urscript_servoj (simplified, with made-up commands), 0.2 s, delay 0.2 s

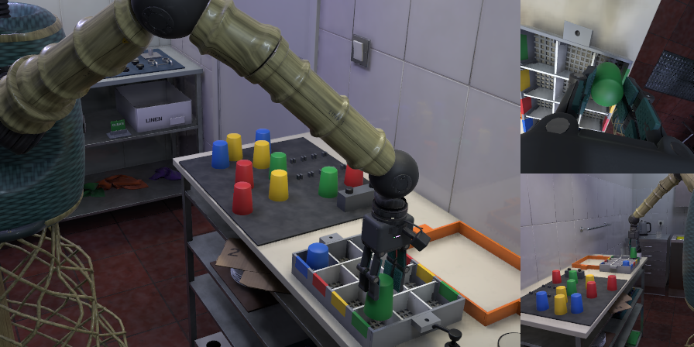R joints 140 39 -5 89 -35 -47 71, 724 -620 131, 0 0 -100, -98 -21 0, 45. Torso joints 688. Base. Camera 227 -1512 841, 25 87 -44, 96 -27 1
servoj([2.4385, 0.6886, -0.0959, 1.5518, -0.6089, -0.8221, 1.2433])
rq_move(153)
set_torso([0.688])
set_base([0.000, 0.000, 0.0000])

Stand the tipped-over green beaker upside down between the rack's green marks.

servoj([2.3697, 0.6989, -0.0816, 1.5472, -0.6175, -0.7641, 1.2489])
rq_move(158)
set_base([0.000, 0.000, 0.0001])
